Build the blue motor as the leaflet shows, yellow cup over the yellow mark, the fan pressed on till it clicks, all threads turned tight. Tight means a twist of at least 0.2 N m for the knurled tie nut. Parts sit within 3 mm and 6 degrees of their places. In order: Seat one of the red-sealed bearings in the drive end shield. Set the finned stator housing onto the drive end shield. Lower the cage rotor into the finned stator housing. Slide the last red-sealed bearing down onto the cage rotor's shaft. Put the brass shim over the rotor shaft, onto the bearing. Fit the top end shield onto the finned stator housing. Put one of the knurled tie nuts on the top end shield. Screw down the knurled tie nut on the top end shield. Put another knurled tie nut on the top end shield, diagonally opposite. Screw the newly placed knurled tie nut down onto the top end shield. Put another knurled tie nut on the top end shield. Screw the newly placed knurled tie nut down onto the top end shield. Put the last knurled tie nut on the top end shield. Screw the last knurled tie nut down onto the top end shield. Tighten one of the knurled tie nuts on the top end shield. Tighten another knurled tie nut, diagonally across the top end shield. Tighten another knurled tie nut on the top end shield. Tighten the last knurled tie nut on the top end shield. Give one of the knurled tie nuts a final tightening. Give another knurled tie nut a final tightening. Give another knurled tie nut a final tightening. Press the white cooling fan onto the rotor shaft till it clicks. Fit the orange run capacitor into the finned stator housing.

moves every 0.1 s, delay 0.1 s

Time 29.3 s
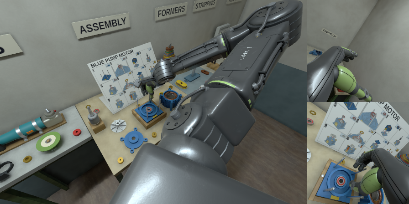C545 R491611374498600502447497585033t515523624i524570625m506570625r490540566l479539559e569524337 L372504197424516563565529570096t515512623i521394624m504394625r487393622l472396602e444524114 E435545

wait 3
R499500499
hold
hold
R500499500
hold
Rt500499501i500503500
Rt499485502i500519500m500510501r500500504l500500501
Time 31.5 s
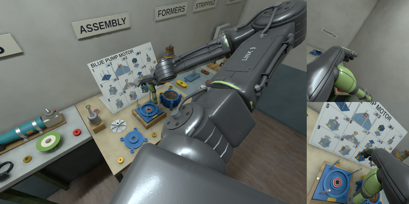C545 R494608376496600509455490589096t515475616i521617618m504617619r487617615l472613596e571524335 L372504197424516563565529570096t515512623i521394624m504394625r487393622l472396602e444524114 E435545

R529491521518533509500t500503502i500499500m500499500
R532495525514538509500t500505501i500492503m500495501
R534496528506540508500t500495496i500499500m500499500
R535496530495540506500t500499499
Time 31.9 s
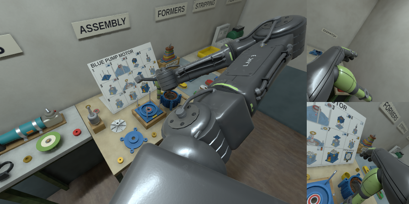C545 R508604388495594532514469594096t515481619i521611621m505613621r487615617l473609599e574532336 L372504197424516563565529570096t515512623i521394624m504394625r487393622l472396602e444524114 E435545

R534496531485540505500t500514504i500495502m500497501
R529502526480534504500t500501501i500501500m499501500
R522512520480526503500t500509503i500496502m500497501
R514525513486517502500t500521504i500489503m500494501
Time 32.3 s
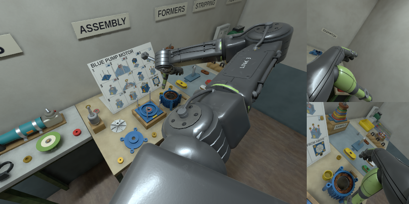C545 R520605397500599511557491582096t515485620i521610621m504613621r487615617l473609599e572535338 L372504197424516563565529570096t515512623i521394624m504394625r487393622l472396602e444524114 E435545

R506538507493509500500t500496499i500503499m500502500l499504497
R502539502t500489496m500504499
R500529499500501500500t500483495
R500516499500500500500l500502499
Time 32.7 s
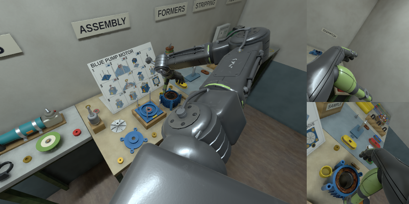C545 R523620400500600501567500574096t515483620i521612620m504613621r487615617l472611598e566539344 L372504197424516563565529570096t515512623i521394624m504394625r487393622l472396602e444524114 E435545

R500506499
hold
hold
hold
hold
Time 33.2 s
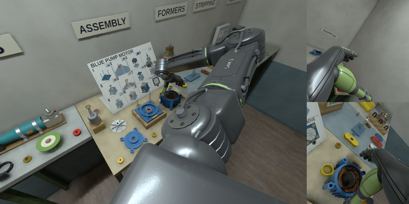C545 R523623400500600501567500574096t515480619i521614620m504614621r487615617l472612597e565540346 L372504197424516563565529570096t515512623i521394624m504394625r487393622l472396602e444524114 E435545

R500502499
R500506499
R500511499
R500515499
R500518499500500501500
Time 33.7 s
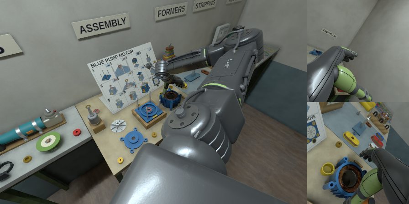C545 R523626400500600501567500574096t515480619i521614620m504614621r487615617l472612597e564541346 L372504197424516563565529570096t515512623i521394624m504394625r487393622l472396602e444524114 E435545

R500518499
R500513499
R500508499
hold
